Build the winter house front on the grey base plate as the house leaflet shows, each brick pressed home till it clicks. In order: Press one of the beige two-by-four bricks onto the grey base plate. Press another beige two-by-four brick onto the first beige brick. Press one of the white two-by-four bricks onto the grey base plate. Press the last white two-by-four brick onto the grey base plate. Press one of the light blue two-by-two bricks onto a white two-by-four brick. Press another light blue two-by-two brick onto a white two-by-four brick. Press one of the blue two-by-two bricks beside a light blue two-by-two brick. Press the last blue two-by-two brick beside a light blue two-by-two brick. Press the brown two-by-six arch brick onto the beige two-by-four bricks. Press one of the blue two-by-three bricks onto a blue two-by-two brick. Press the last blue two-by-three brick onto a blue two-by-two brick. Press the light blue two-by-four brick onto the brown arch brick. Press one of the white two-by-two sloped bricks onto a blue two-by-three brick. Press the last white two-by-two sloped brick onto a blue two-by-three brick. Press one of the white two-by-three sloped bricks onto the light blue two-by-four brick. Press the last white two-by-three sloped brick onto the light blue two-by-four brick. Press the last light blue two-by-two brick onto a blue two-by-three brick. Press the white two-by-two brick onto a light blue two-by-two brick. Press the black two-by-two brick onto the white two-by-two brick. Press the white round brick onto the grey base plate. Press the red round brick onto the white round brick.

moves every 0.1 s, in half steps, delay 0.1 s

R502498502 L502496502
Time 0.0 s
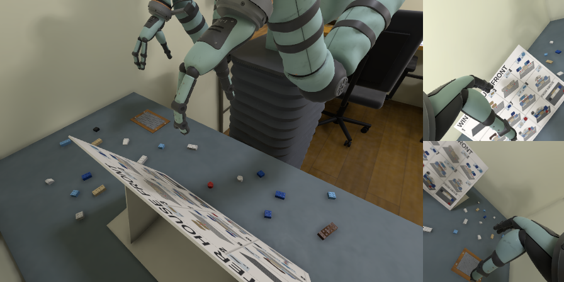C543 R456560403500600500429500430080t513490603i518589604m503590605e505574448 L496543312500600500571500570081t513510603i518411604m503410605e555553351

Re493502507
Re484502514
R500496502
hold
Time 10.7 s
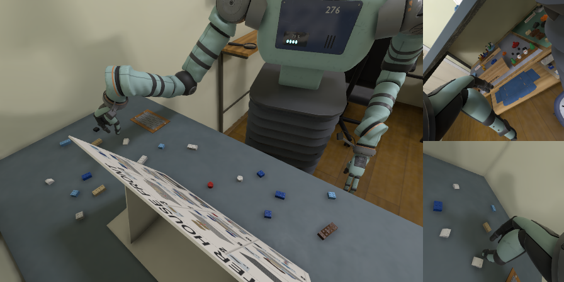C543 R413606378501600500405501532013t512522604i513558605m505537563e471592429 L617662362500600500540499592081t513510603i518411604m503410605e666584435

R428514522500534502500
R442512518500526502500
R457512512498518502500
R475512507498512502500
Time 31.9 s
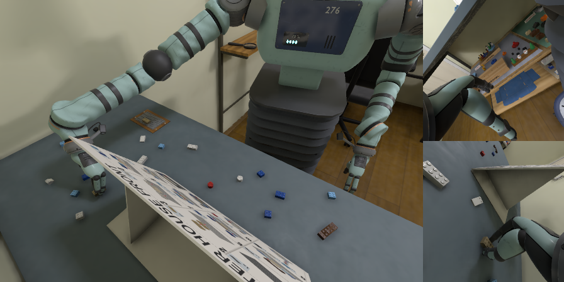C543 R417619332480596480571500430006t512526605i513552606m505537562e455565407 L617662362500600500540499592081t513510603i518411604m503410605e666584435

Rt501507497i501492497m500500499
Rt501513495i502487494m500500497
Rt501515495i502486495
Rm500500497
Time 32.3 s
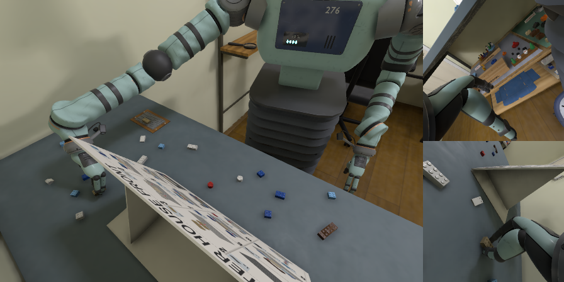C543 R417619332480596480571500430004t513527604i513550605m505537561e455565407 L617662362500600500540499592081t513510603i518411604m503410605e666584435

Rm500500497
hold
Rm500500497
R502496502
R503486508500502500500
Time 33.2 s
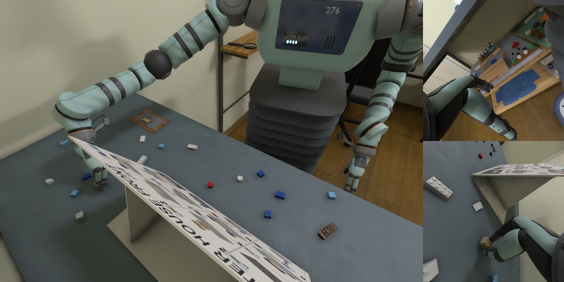C543 R418616338478596482565501424004t512527604i513550606m506537555e453568416 L617662362500600501540499592081t513510603i518411604m503410605e666584435

R522490590500550498500
R526490599500556498500
R526490601498562500500e514492633
R528490599498566500500e526494620
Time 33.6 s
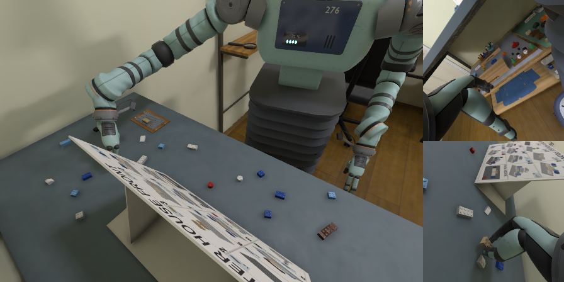C543 R421614358473596492530501405004t512527604i513550606m506537553e452571446 L617662363500600500540499592081t513510603i518411604m503410605e666584435

R526488599500566498500e532496603
R524490600500566498500e540502589
R523490598500566500500e549510578
R521488594500560500500e551514566
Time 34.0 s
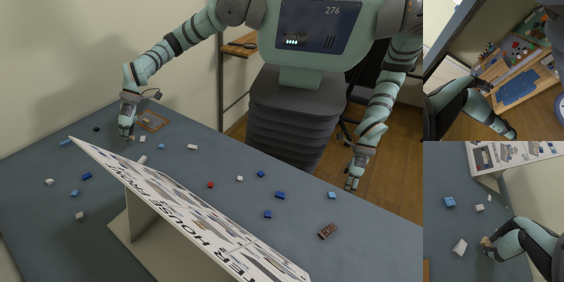C543 R427612381473596505481500402004t512527604i513550606m506537553e458570470 L617662363500600500540499592081t513510603i518411604m503410605e666584435

R518492588502554500500
R515494579502546500500
R513496567502538500500
R511502555502530500500
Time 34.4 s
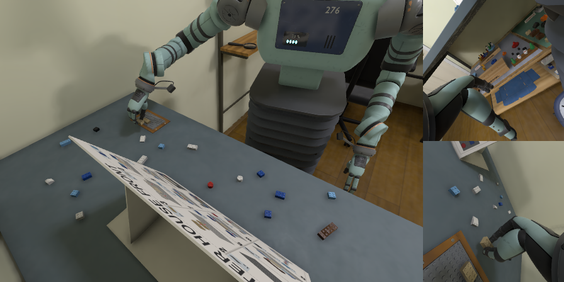C543 R430611400477596514446499416004t512527604i513550606m506537553e469573483 L617662363500600500540500592081t513510603i518411604m503410605e666584435

R510510545502522500500
R506516527502512500500
R504518514
R503514504
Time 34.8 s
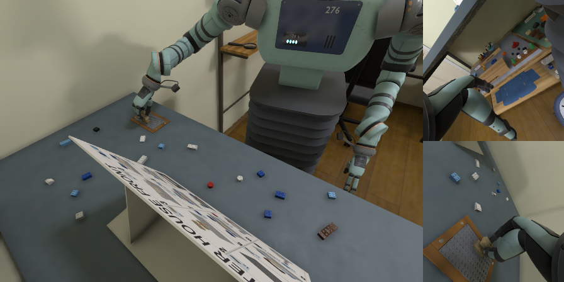C543 R432614408479596518435500424004t512527604i513550606m506537553e476575489 L617662363500600500540500592081t513510603i518411604m503410605e666584435

R500508500
R500504500
hold
hold
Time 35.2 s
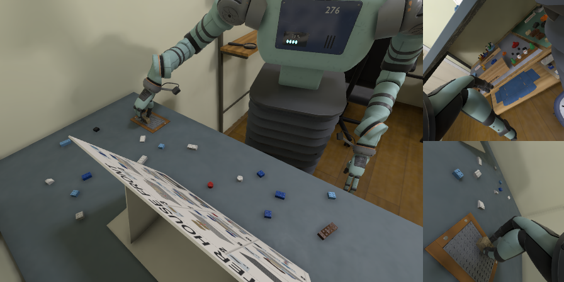C543 R432616409479596518435500424004t512527604i513550606m506537553e477575489 L617662363500600500540500592081t513510603i518411604m503410605e666584435

hold
hold
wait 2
R500498498
R499498496t503514496
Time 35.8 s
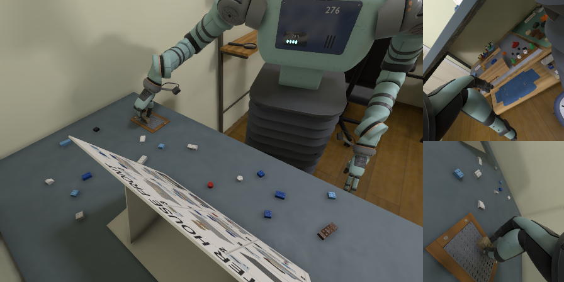C543 R432616409479596518435500424004t512527604i513550606m506537553e477575489 L617662363500600500540500592081t513510603i518411604m503410605e666584435

hold
hold
R500500498
R497500496
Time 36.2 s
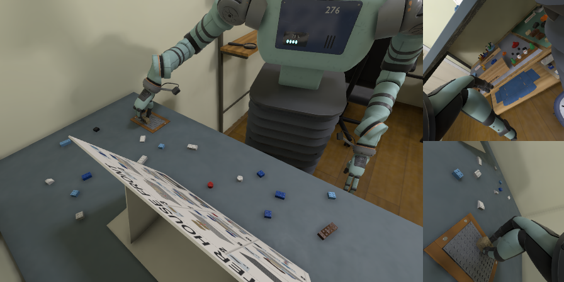C543 R432616408479596518435500424004t513527605i513550606m506537553e477576489 L617662363500600500540500592081t513510603i518411604m503410605e666584435

hold
hold
R502498500
R504498501
R505500503
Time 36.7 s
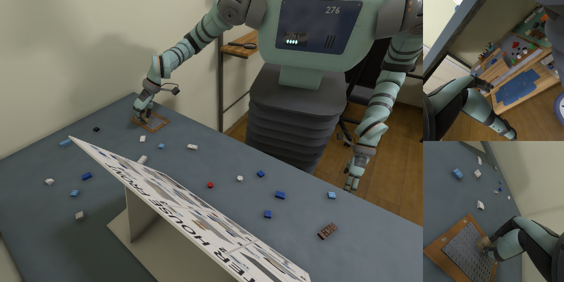C543 R431616408479596518435500424004t513527605i513550606m506537553e477576488 L617662363500600500540500592081t513510603i518411604m503410605e666584435

R505500503
R505498505
R505498505
hold
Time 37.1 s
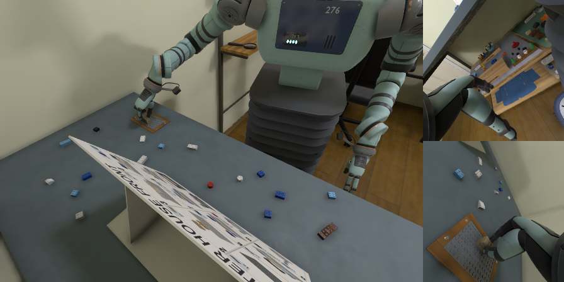C543 R432616409479596518435500424004t513528605i513551606m506537553e478575489 L617662363500600500540500592081t513510603i518411604m503410605e666584435

hold
hold
Rt500513496
hold
hold
